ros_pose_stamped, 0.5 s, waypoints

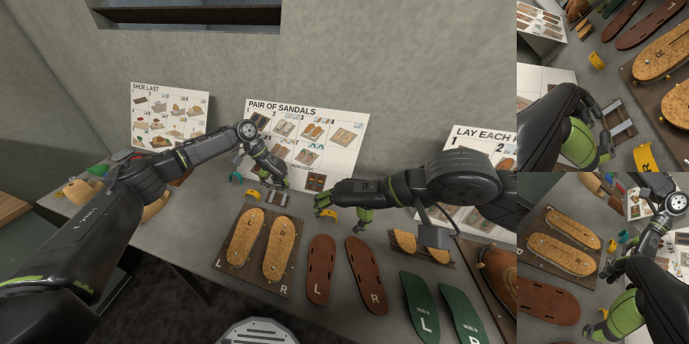R 348 -167 1033, 5 -1 -100, 45 89 2, 74, tips 15 2 124, 24 91 125, 6 91 126, -10 41 66, -22 40 59. L 515 -15 946, 0 0 -100, 26 96 0, 8, tips 18 -30 107, 18 -64 107, 7 -43 75, -10 -40 66, -21 -39 60. Base. Head 4 42. Camera 107 4 1398, 73 6 -68, 8 -100 0
right_pose: {position: {x: 0.3478, y: -0.1671, z: 1.0327}, orientation: {x: 0.233, y: 0.972, z: 0.003, w: 0.026}}
right_gripper: {position: 0.0739}
right_thumb: {thumb_x: 0.0149, thumb_y: 0.0023, thumb_z: 0.1244}
right_index: {index_x: 0.0237, index_y: 0.0913, index_z: 0.1254}
right_middle: {middle_x: 0.0062, middle_y: 0.0911, middle_z: 0.1256}
right_ring: {ring_x: -0.0099, ring_y: 0.0406, ring_z: 0.0664}
right_little: {little_x: -0.0217, little_y: 0.0395, little_z: 0.0592}
left_pose: {position: {x: 0.5145, y: -0.0150, z: 0.9465}, orientation: {x: -0.134, y: -0.991, z: -0.002, w: 0.001}}
left_gripper: {position: 0.0084}
left_thumb: {thumb_x: 0.0177, thumb_y: -0.0302, thumb_z: 0.1065}
left_index: {index_x: 0.0176, index_y: -0.0641, index_z: 0.1074}
left_middle: {middle_x: 0.0066, middle_y: -0.0430, middle_z: 0.0746}
left_ring: {ring_x: -0.0100, ring_y: -0.0400, ring_z: 0.0659}
left_little: {little_x: -0.0214, little_y: -0.0390, little_z: 0.0598}
base: {forward: 0.0000, left: 0.0000, turn_left: 0.000}
head: {pan: 0.076, tilt: 0.741}

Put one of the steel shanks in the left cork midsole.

right_pose: {position: {x: 0.3476, y: -0.1667, z: 1.0326}, orientation: {x: 0.233, y: 0.972, z: 0.003, w: 0.026}}
right_gripper: {position: 0.0742}
right_thumb: {thumb_x: 0.0148, thumb_y: 0.0024, thumb_z: 0.1244}
right_index: {index_x: 0.0236, index_y: 0.0919, index_z: 0.1254}
right_ring: {ring_x: -0.0099, ring_y: 0.0407, ring_z: 0.0666}
right_little: {little_x: -0.0214, little_y: 0.0395, little_z: 0.0585}
left_pose: {position: {x: 0.5155, y: -0.0152, z: 0.9058}, orientation: {x: -0.133, y: -0.991, z: -0.002, w: -0.001}}
left_gripper: {position: 0.0086}
left_thumb: {thumb_x: 0.0178, thumb_y: -0.0300, thumb_z: 0.1066}
left_index: {index_x: 0.0182, index_y: -0.0642, index_z: 0.1075}
left_middle: {middle_x: 0.0066, middle_y: -0.0431, middle_z: 0.0748}
left_ring: {ring_x: -0.0101, ring_y: -0.0399, ring_z: 0.0659}
left_little: {little_x: -0.0209, little_y: -0.0390, little_z: 0.0595}
base: {forward: 0.0001, left: 0.0001, turn_left: 0.000}
